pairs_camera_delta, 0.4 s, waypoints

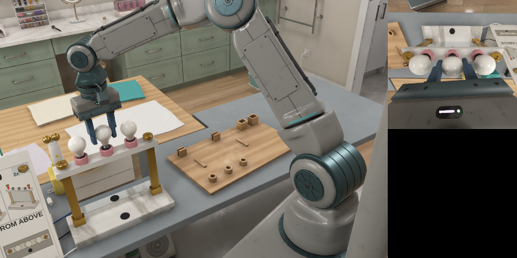R -238 18 926, 5 85 52, -82 34 -47, 43. Camera 759, -5 -86 -51

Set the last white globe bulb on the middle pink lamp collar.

position x=+0 y=+1 z=+1 grip=-3
